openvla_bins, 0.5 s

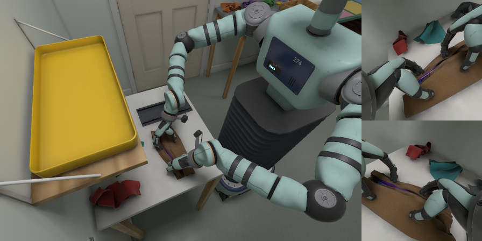R -56 100 778, 30 77 56, -90 42 -10, 52, tips 12 8 104, 18 71 105, 3 74 105. L -9 167 733, -6 21 98, 91 -40 14, 50, tips 12 -9 105, 18 -70 105, 4 -74 105. Base. Camera 709, 3 -59 -80

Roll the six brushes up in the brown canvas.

132 127 129 125 123 131 202 128 124 128 128 131 128 129 131 127 132 127 129 126 124 131 204 128 132 128 128 124 128 128 124 128 128 128 128
